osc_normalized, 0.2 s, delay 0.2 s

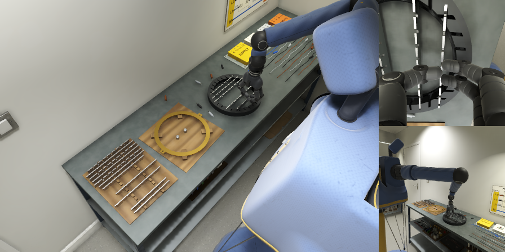R 522 -506 51, 1 0 -100, -100 4 -1, 0, tips 0 -11 158, 15 9 160, -15 9 160. Camera 45 555 1233, 40 -47 -79, -76 -65 0

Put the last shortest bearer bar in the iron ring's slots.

[-0.008, 0.000, -0.051, 0.031, 0.010, -0.015, 1.00, 0.000, 0.000, 0.000, 0.000, 0.000, 0.000, 0.000, 0.000, 0.000]
